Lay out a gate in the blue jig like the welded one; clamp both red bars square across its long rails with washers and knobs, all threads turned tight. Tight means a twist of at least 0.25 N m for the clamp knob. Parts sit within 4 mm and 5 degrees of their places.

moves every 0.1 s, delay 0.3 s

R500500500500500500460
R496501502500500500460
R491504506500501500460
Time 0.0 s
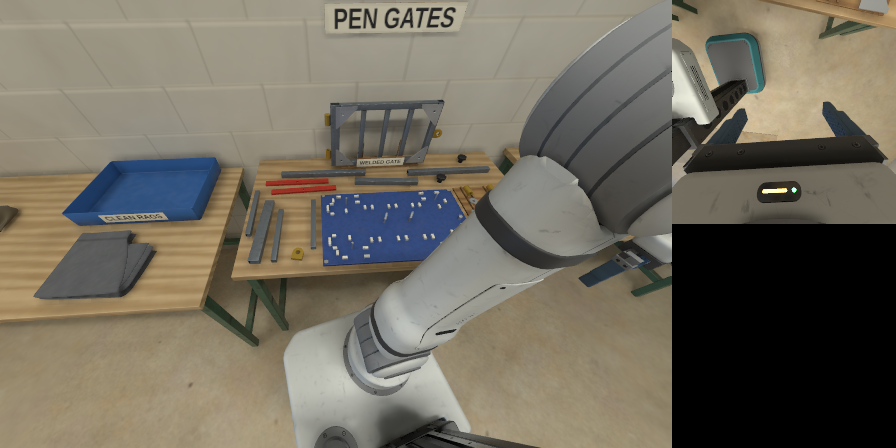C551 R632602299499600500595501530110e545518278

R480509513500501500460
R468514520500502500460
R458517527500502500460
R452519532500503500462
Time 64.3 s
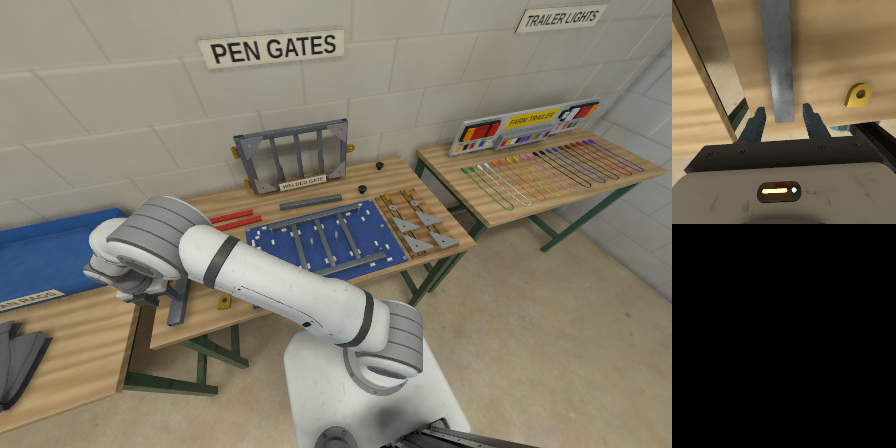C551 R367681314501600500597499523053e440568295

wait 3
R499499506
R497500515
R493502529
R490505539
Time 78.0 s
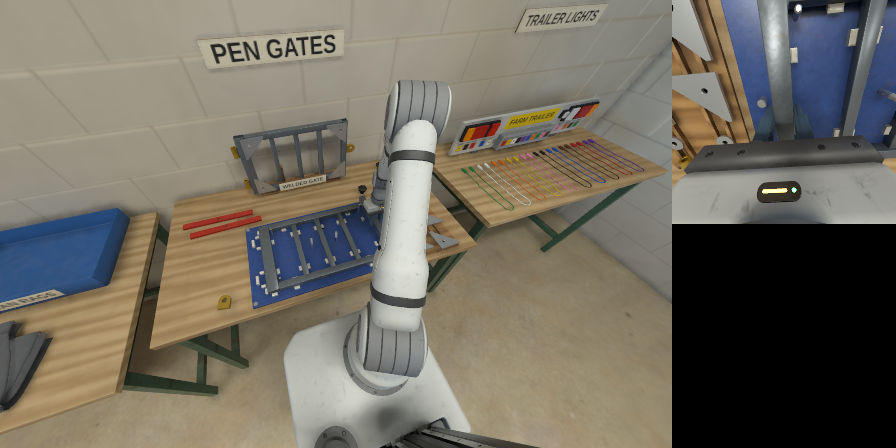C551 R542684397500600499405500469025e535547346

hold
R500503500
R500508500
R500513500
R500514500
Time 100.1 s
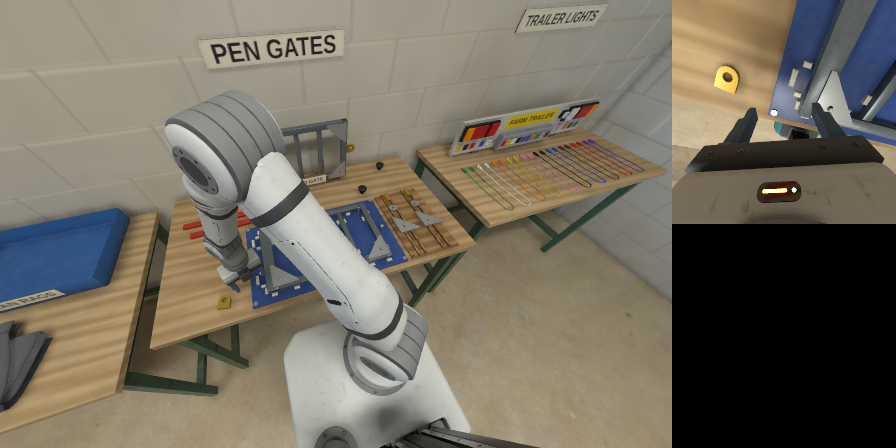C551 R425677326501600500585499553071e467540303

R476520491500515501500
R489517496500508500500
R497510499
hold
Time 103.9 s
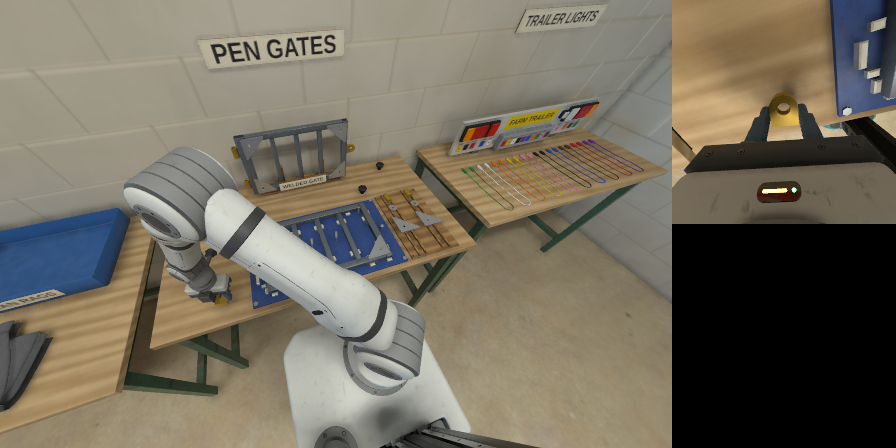C551 R408684320500600499599500510040e458547302

R555498531500515499500
R556499531500515500500
R556500532501515500500
R556500532501515499500
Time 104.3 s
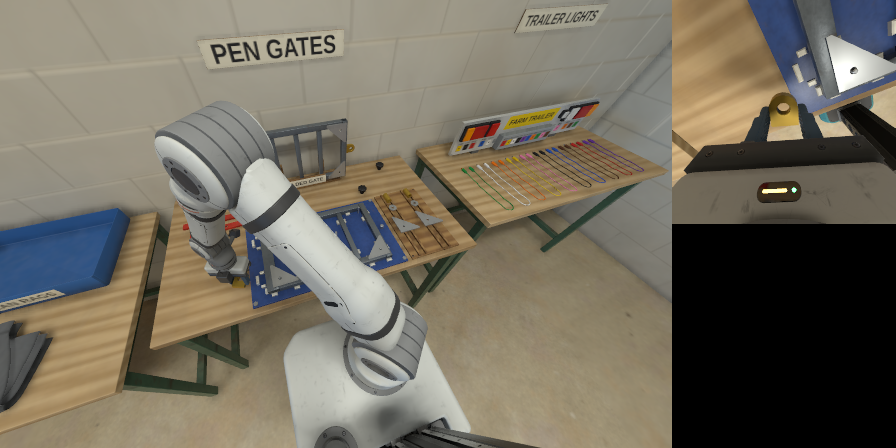C551 R428677332500600499600500490040e472538308

R556500531500515499500
R556500531500515500500
R556500532500516500500
R556500532500516499500
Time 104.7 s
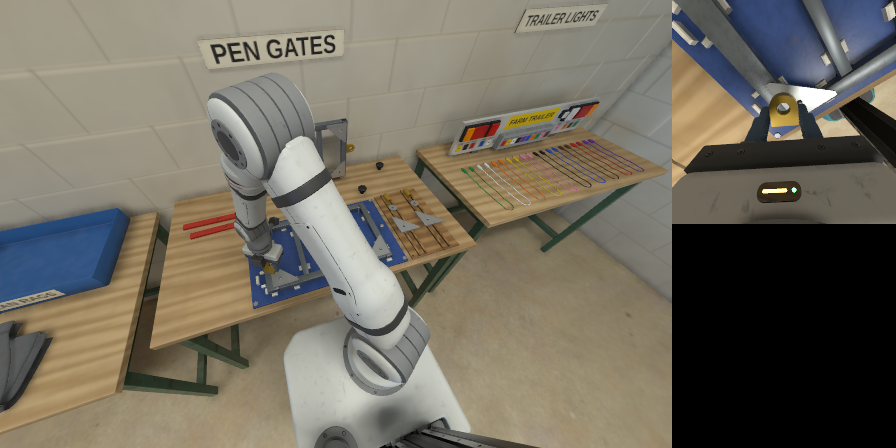C551 R451677345500600499595500469040e484535316

R556500532501515499500
R556500532501515499500
R556500532500515499500
R556500532500515499500
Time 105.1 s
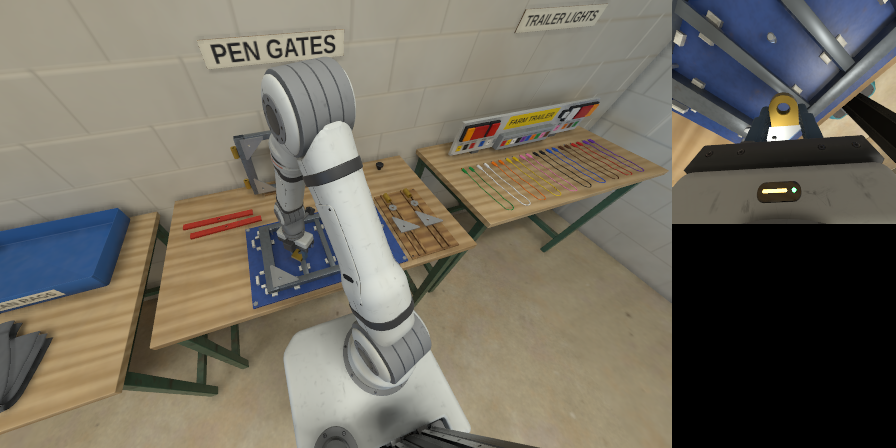C551 R474677357500600499586500449040e497534324

R556500532500515500500
R556500532501516500500
R556500532501516499500
R556500533500515499500
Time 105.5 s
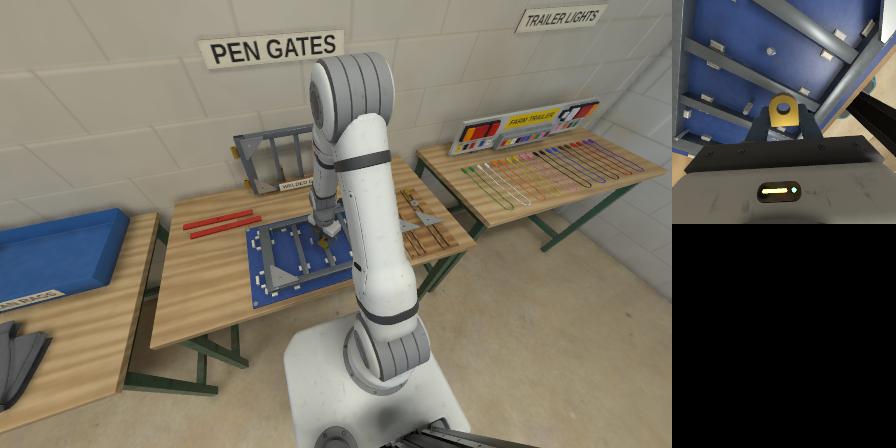C551 R497677370500600499573499432040e511535331

R556500533500515499500
R557500533500515499500
R556502532500515499500
R554505531501515500500
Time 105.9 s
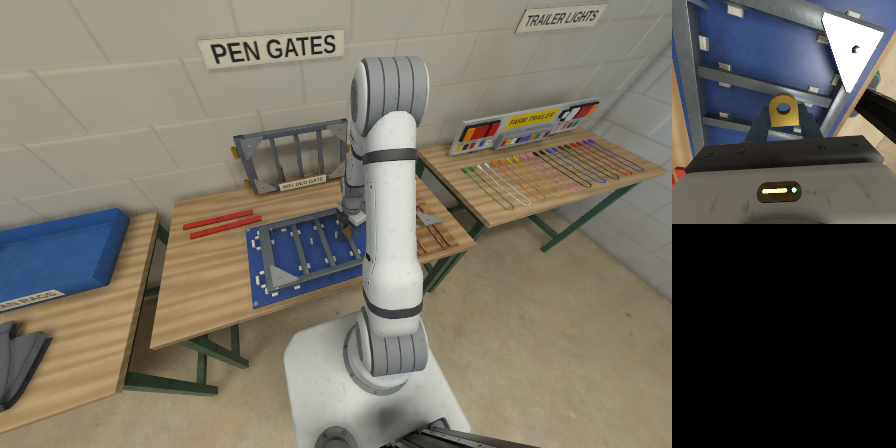C551 R520677383499600499556499417040e524538337

R545513527501513500500
R534520520500509499500
R519520511500505499500
R508515505
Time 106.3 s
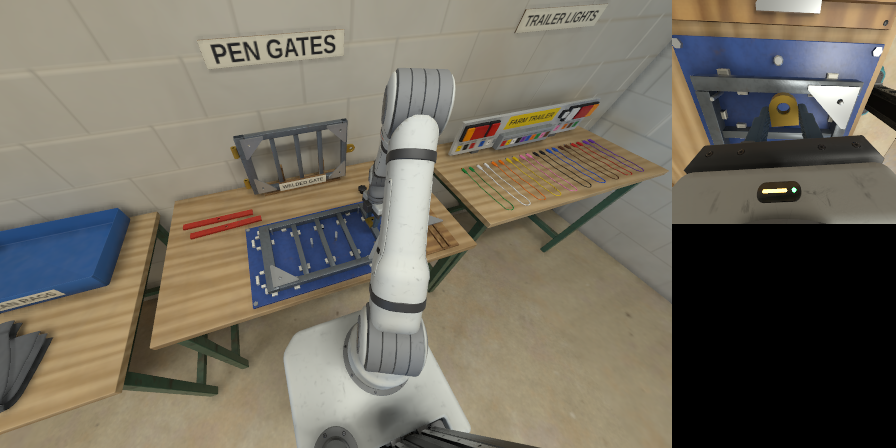C551 R540678394499600499540499408040e534542341

R502507501
hold
hold
hold
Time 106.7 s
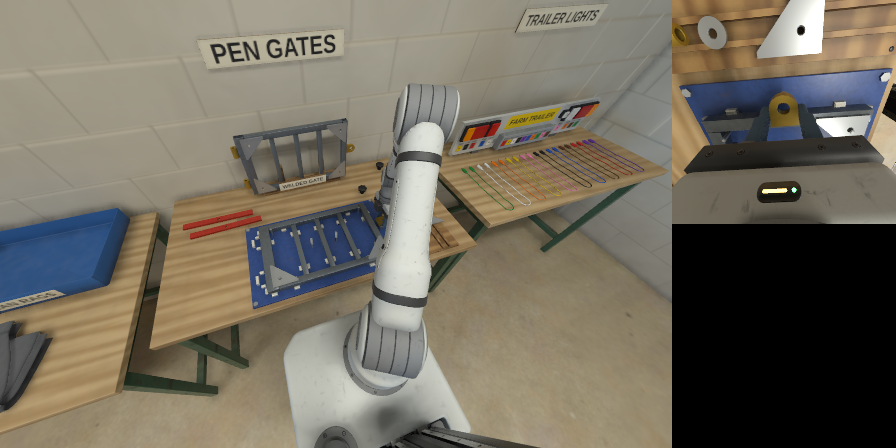C551 R549685399500600499531499405040e540550348

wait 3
R500505500500501500500
R499510499
R499512499
R500510500
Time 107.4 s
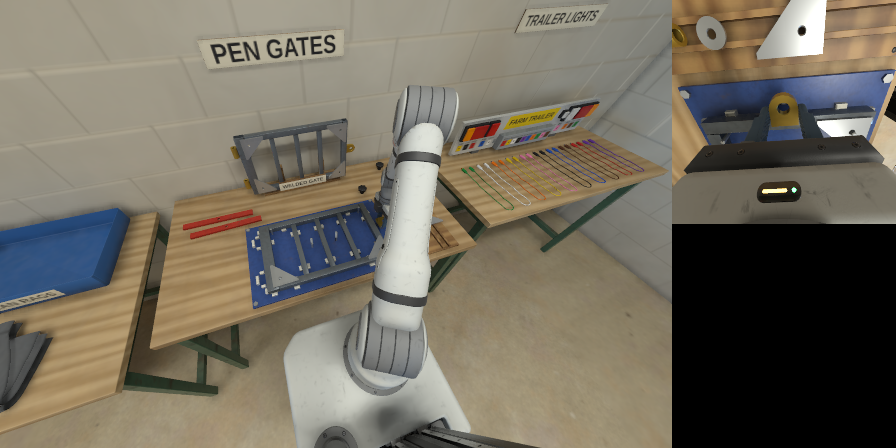C551 R549686400500600499531500405040e540550348

R500509500
R500509500
R499509499
R500509500
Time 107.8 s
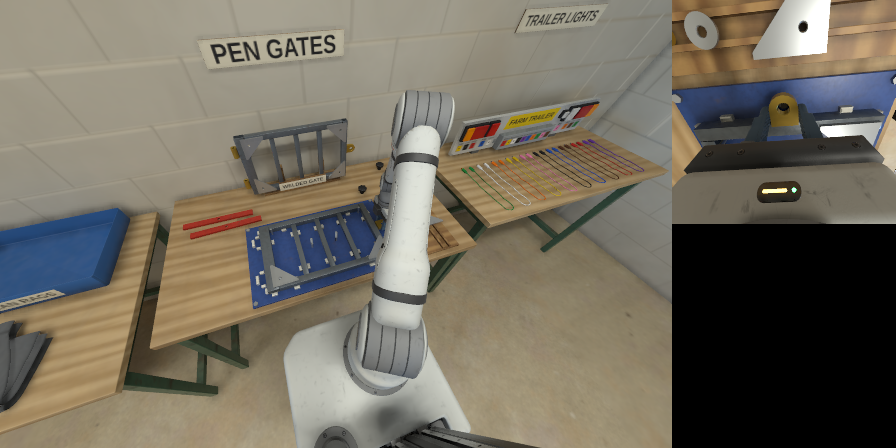C551 R549691399500600499530499405040e540553351

R500508500
R500506500
hold
hold
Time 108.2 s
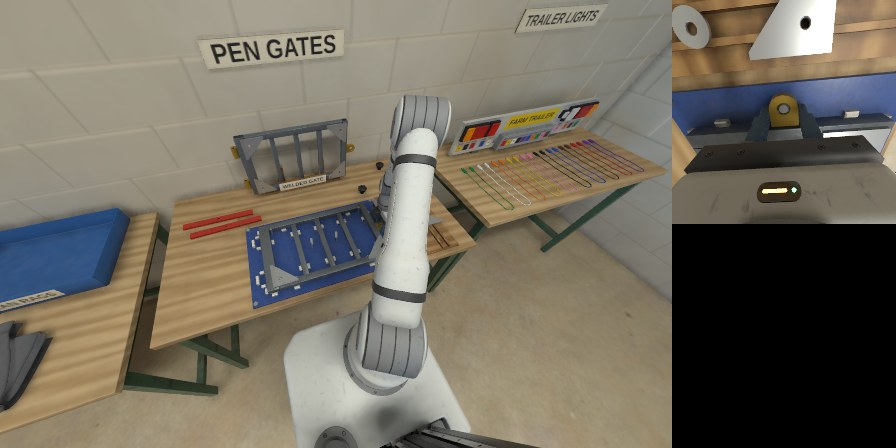C551 R549695399500600499530499405040e540556353

R500501499500500500510
hold
hold
hold
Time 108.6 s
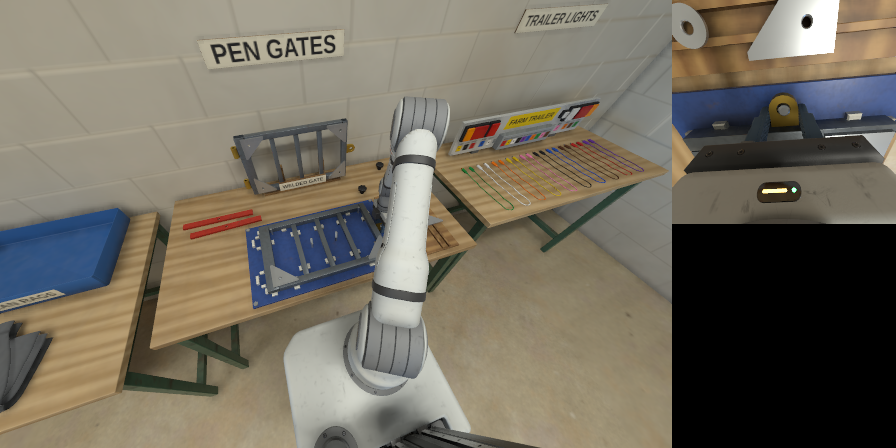C551 R549696399500600500530500405040e540556353

R500498500
R500492500
R502483501500501500500
R508470501500503500500
R518460503500507500500
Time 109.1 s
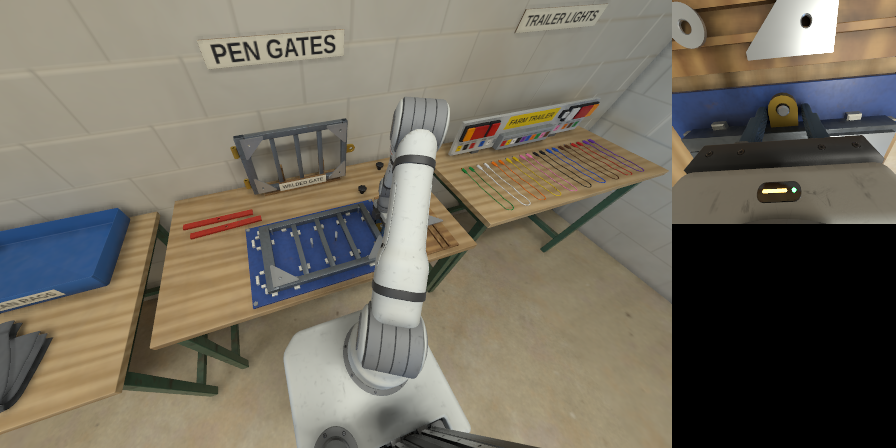C551 R549695399500600500530500405050e540556353

R535463505500515500500
R551473508500522500533
R561487510499526500500
R564496511500527500500
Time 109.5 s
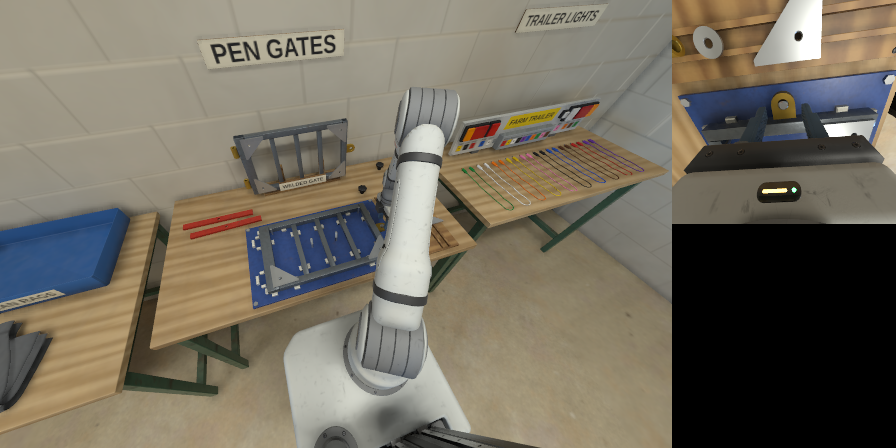C551 R554682400500600500523500403050e543548346

R564501510500527500500
R563502510500526500500
R557507509500523500500
R546513507500519499500
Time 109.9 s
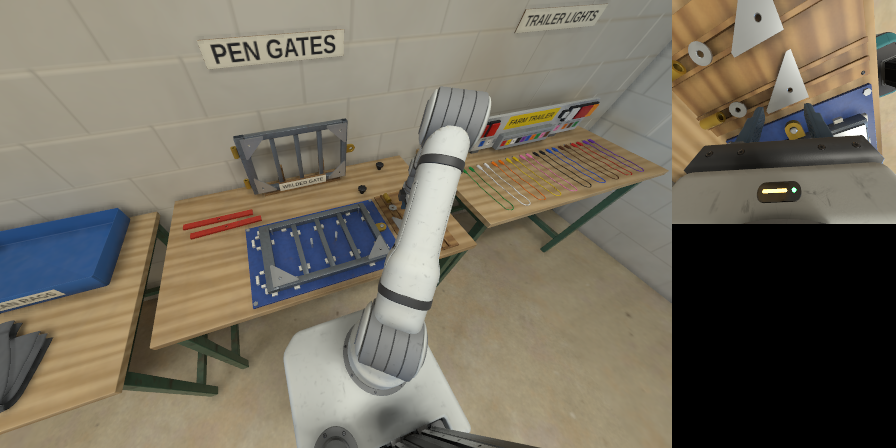C551 R579678404499600500486499401066e557552345

R528515504500512499500
R512513502500506499500
R503508501
hold
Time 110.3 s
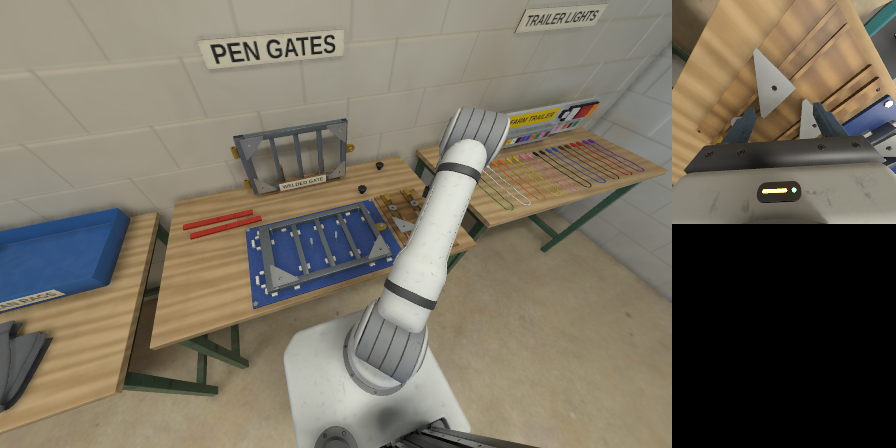C551 R600681407499600499457499410083e567562347

hold
hold
hold
hold
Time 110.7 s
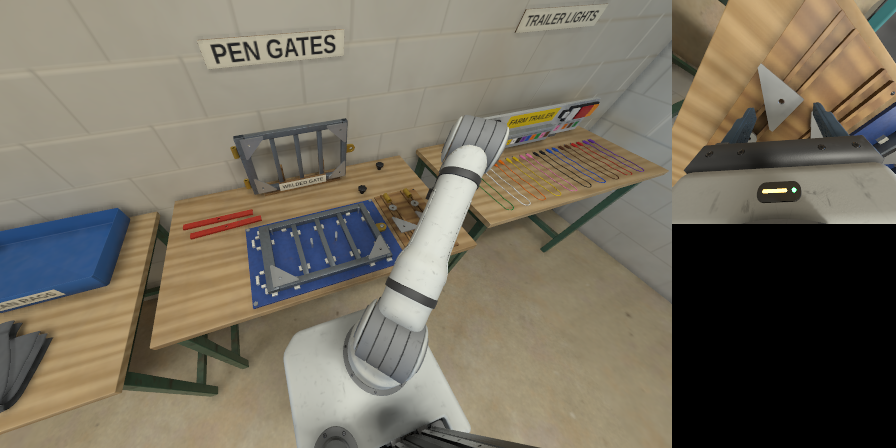C551 R602684408500600499454499411083e568563348

hold
R500505500
R500511500
R500519500
R501522500
R500519499
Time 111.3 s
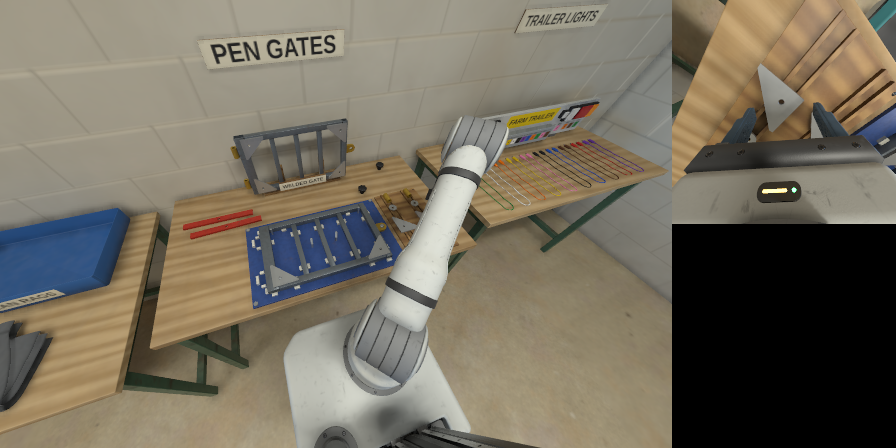C551 R602686408500600499454499411083e568564349

R500512499
R500505500
hold
hold
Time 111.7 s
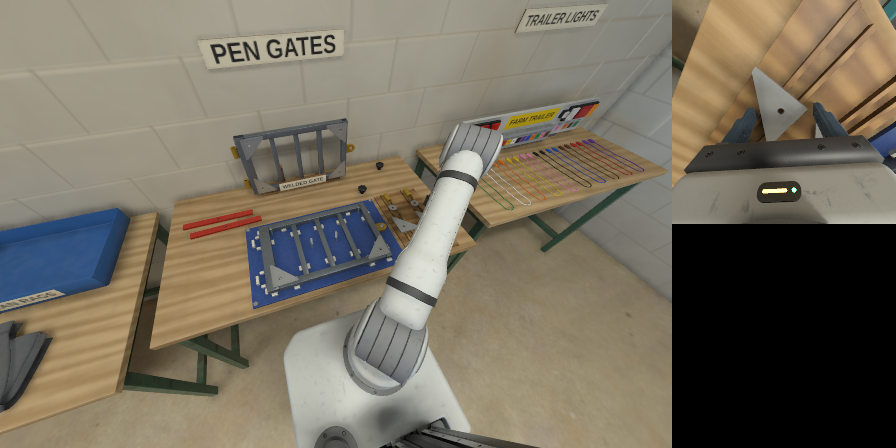C551 R602694408500600499454499411083e569569351

R500500500500500500460
R500500500500500500460
R500500500500500500460
R500500499500500500460
R500500499500500500460
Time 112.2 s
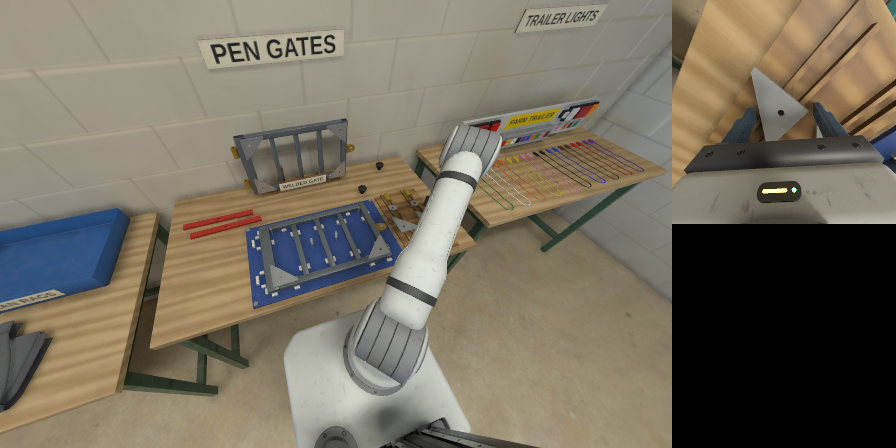C551 R602694408500600499454499411080e570569351

R500500499500500500490
R500500500500500500490
R500500500500500500490
hold
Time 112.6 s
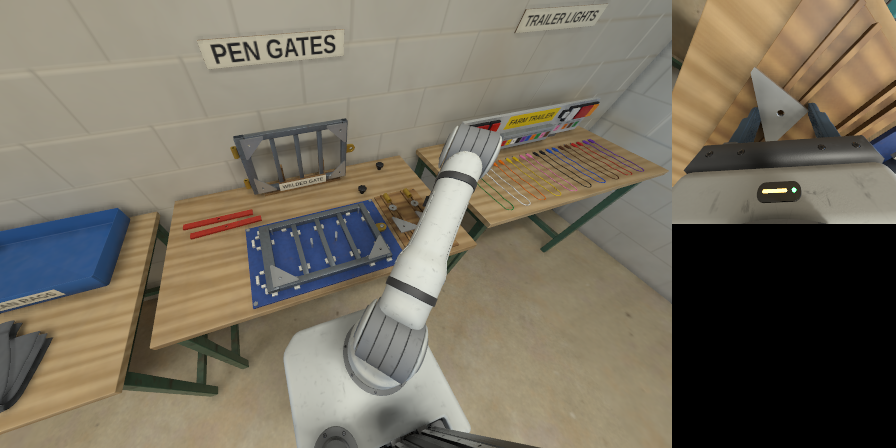C551 R602694408500600499454499411069e570569351

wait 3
R500492500
R498483500500497500500
R490469502500488500500
R480461504500477500500
R470466506500465500500
R465478507500458500500
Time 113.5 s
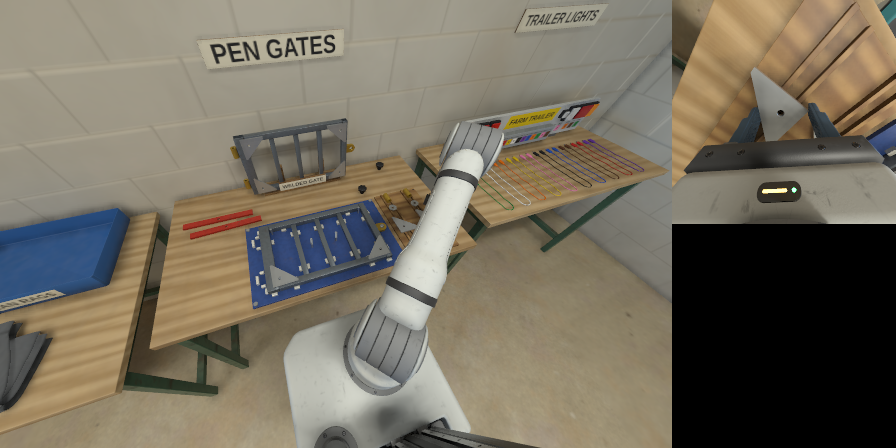C551 R601690408500600499457499410069e569567350

R462489508500455501500
R462494508500454501500
R462498507500454500500
R462499508500454500500
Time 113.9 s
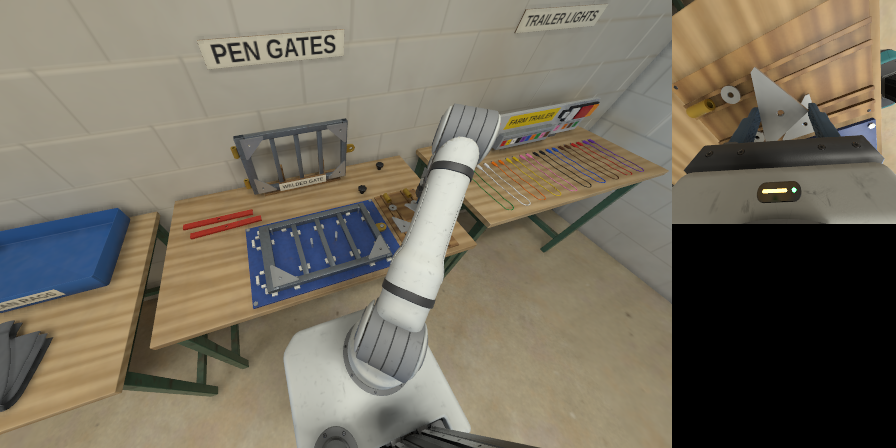C551 R587678411500600499515500401069e559557348

R462499508500454500500
R462499508500454500500
R462499507500454500500
R462499507500455501500
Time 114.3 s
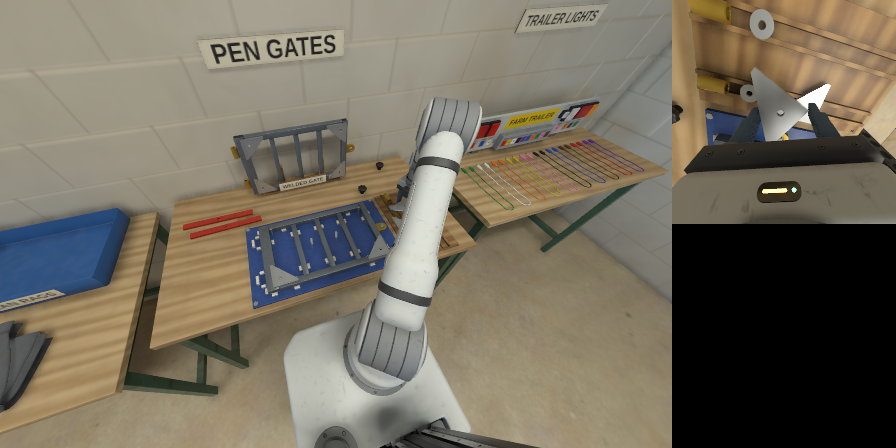C551 R573678414500600499567500426069e552555349

R462499508500455501500
R462499508500454500500
R462499508500454500500
R462499507500454500500
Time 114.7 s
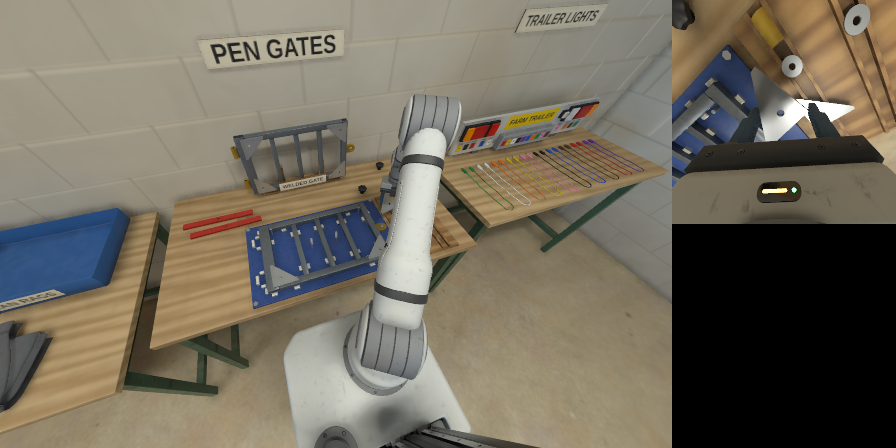C551 R556677417499600499600500491069e542555351

R462501507500454501500
R463503508500455501500
R466507507500460500500
R472510506500466500500
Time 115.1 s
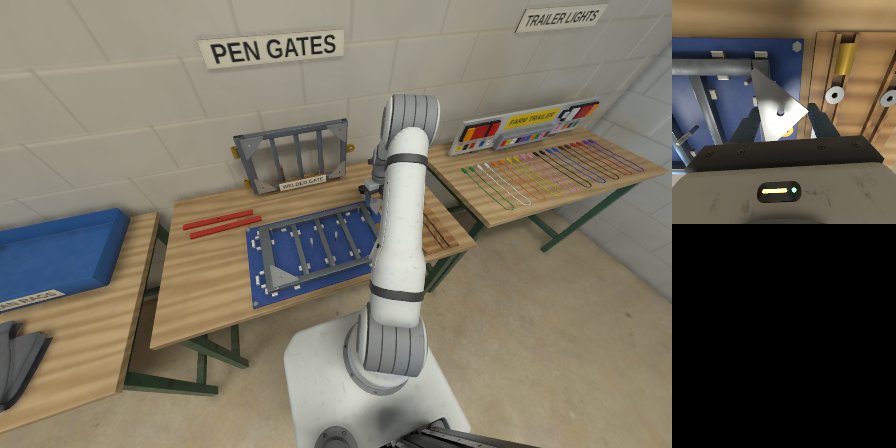C551 R540678421500600499584501554069e533555353

R482512503500477500500
R491511502500488501500
R497507500
hold
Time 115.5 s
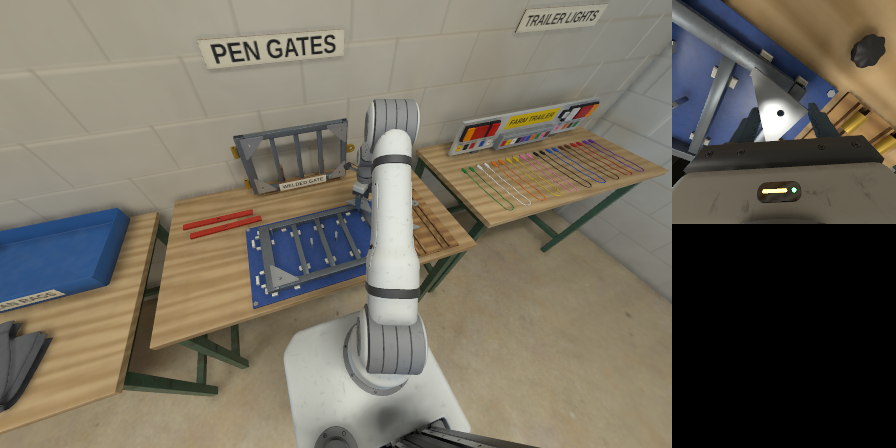C551 R528682423500600499549501587069e527559356

hold
hold
hold
hold
hold
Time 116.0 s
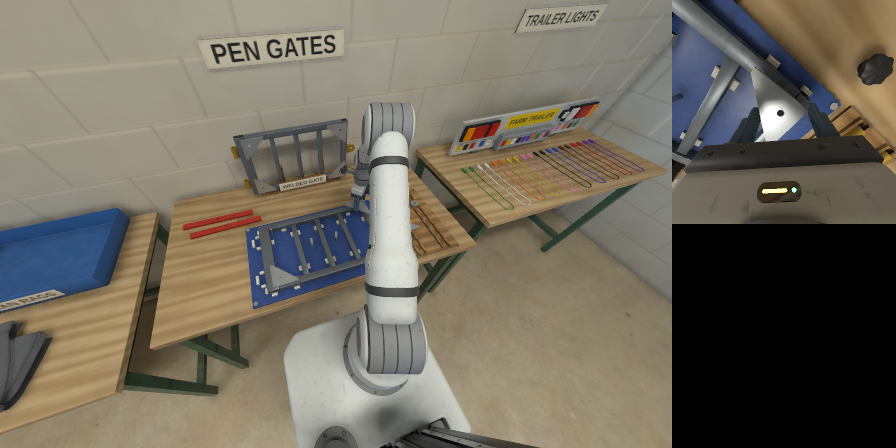C551 R527684423499600499546501589069e527560357

R501502500
R500505500
R500506500
R500506500
R500506499
R500506499
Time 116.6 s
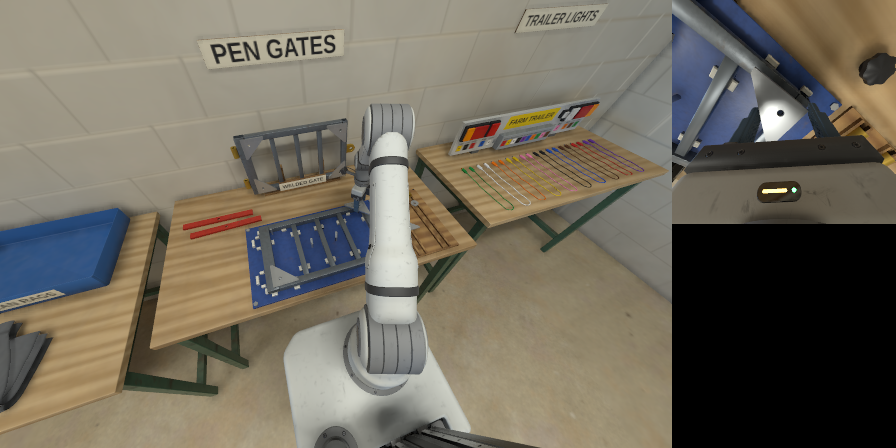C551 R527686423499600499546501589069e527561358

R500506500
R500505500
R500504500
R500502499
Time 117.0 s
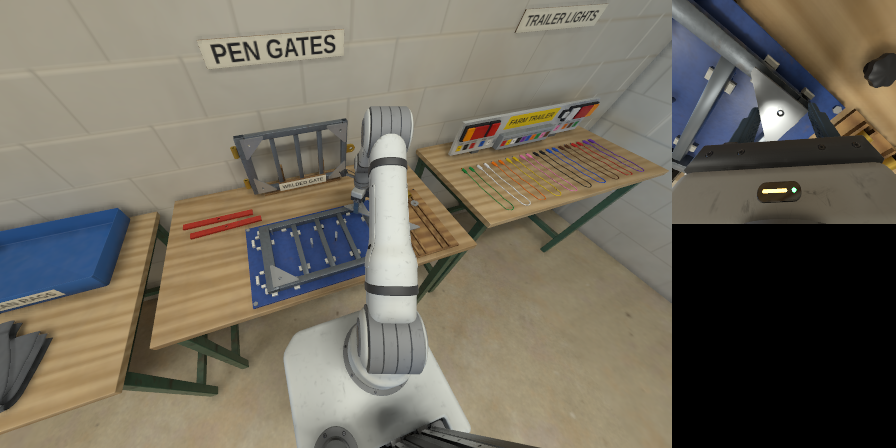C551 R527689423499600499546501589069e527563359

R500501499
hold
R500500500500500500500
hold
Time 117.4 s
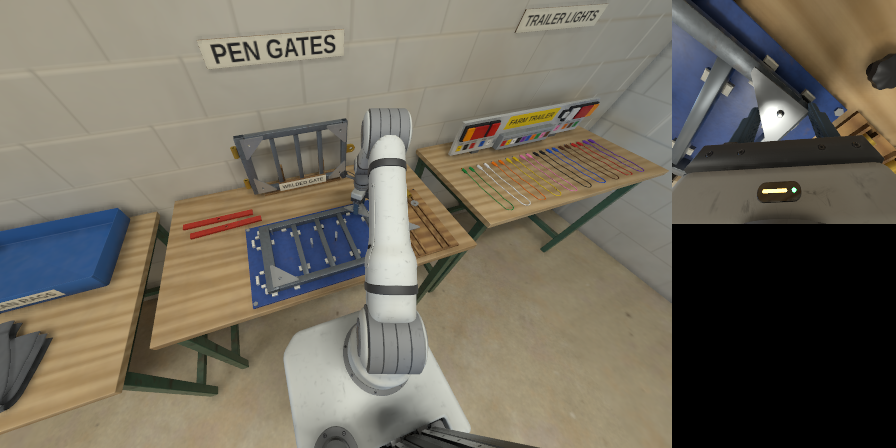C551 R527690423500600499546501589069e527564359

R500500500500500500510
hold
hold
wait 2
R500494499
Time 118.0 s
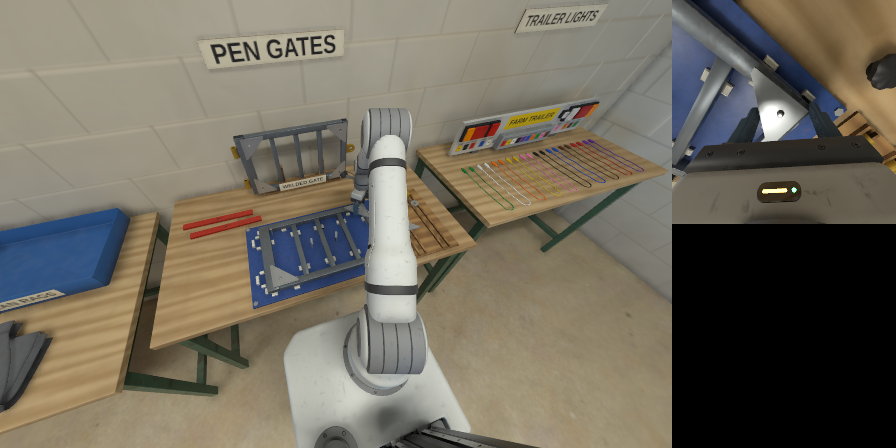C551 R527690423500600499546501589079e527564359

R502486499
R511475494
R522470488
R537475481
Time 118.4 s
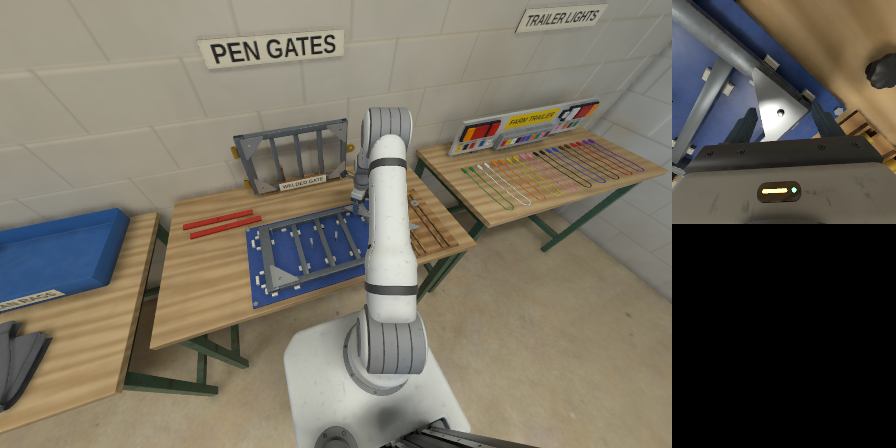C551 R528688423500600499546501589079e527562358

R548485475500500500504
R554494472
R555498471
R555501472
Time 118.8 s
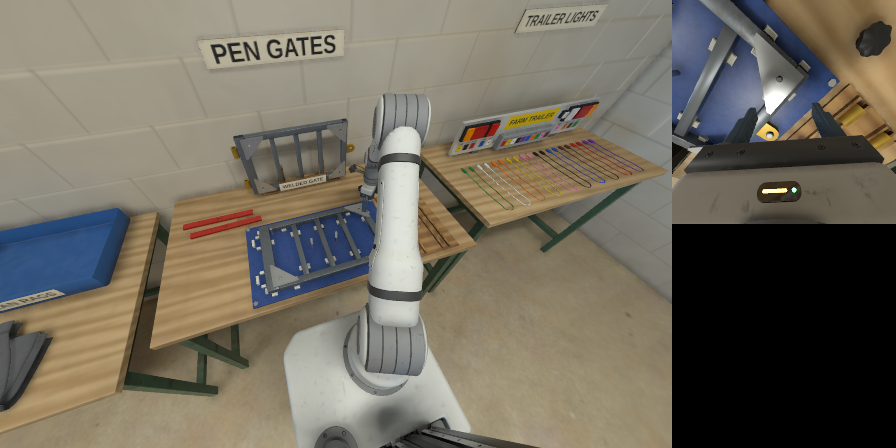C551 R541678416499600499546501589079e534553351

R553503472
R546508476
R536513481
R522515489
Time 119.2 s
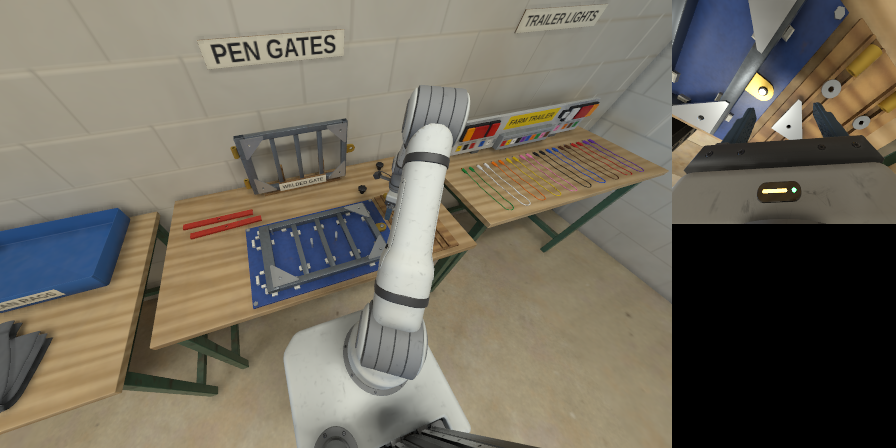C551 R561678406499600500546501589083e544550347

R510512495
R503507498
hold
hold
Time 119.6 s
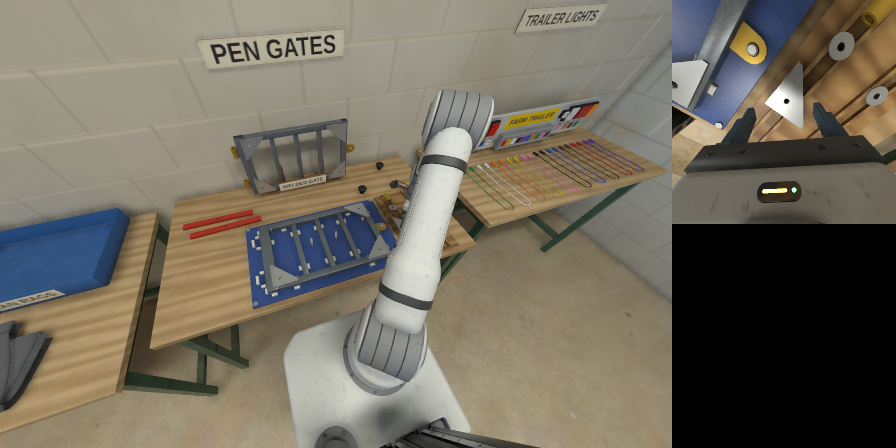C551 R574683399499600499546501589083e553551345

hold
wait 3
R499505500
R499511500
R499519500
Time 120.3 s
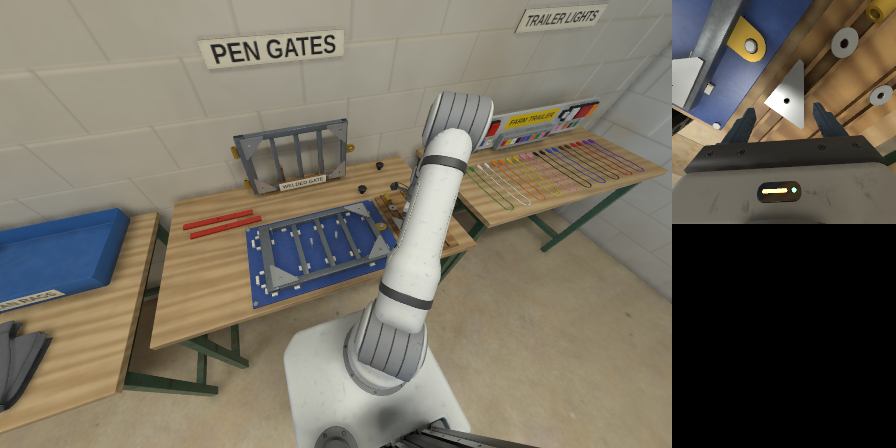C551 R574684399499600499546501589083e554552346

R500523500
R500520500
R500512500
R500504501
